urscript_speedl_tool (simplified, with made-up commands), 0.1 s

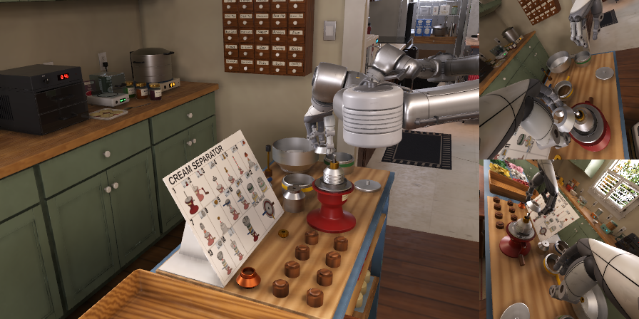R 386 413 1413, 0 100 0, -97 0 -26, 30, tips 15 28 134, 26 74 135, 7 74 136, -11 43 71. L 233 419 1179, 13 99 -10, 25 -13 -96, 52, tips 13 -16 134, 26 -85 136, 7 -84 135, -11 -46 61. Base. Camera 679, -1 35 93, 100 2 0

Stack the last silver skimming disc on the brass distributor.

right: speedl(in_tool([0.000, 0.000, 0.000, 0.00, 0.00, 0.00]), a=5)
right: rq_move(181)
right: set_thumb([0.000, 0.000, 0.000])
right: set_index([0.000, 0.000, 0.000])
right: set_middle([0.000, 0.000, 0.000])
right: set_ring([0.000, 0.000, 0.000])
left: speedl(in_tool([0.059, -0.076, -0.007, 0.00, 0.00, 0.00]), a=5)
left: rq_move(164)
left: set_thumb([0.000, 0.000, 0.000])
left: set_index([0.000, 0.000, 0.000])
left: set_middle([0.000, 0.000, 0.000])
left: set_ring([0.000, 0.000, 0.000])
set_base([0.000, 0.000, 0.00])
